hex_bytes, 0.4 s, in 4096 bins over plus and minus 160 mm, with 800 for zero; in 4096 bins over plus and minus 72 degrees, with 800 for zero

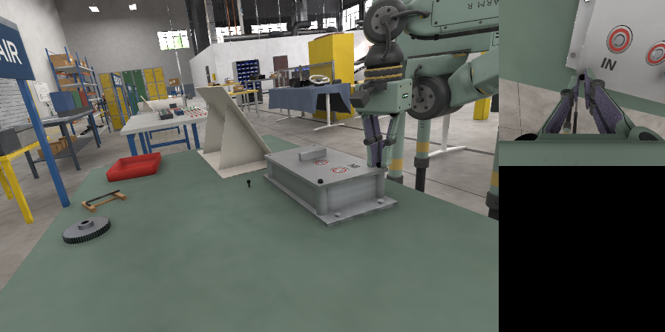R 244 186 535, 0 100 0, -58 0 82, 8. Base. Camera 1139, -4 30 95, 99 12 0

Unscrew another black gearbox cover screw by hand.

82083E7FE7FC7FE254FFF800800800
